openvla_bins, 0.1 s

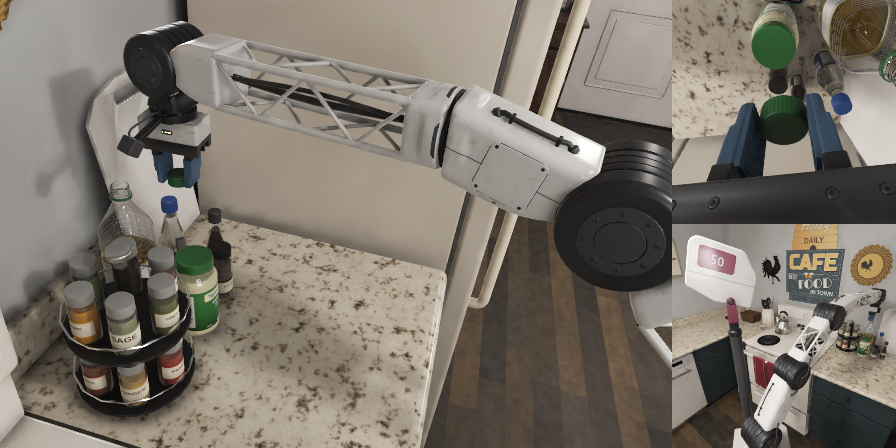R -255 -81 913, -8 81 57, -97 -19 13, 35. Camera 816, 9 -81 -58

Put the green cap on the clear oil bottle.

117 126 130 128 124 125 69
